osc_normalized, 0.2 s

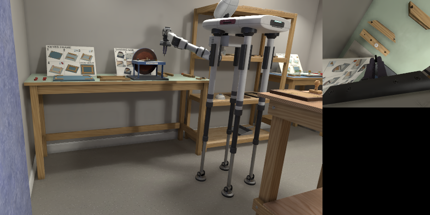R 860 64 1060, 13 -1 -99, -78 -61 -9, 8. Base. Camera -1113 1621 1111, 76 -60 -25, -61 -79 5

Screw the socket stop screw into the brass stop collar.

[-0.113, 0.067, 0.067, -0.071, 0.011, 0.434, 1.00, 0.000, 0.000, 0.000]
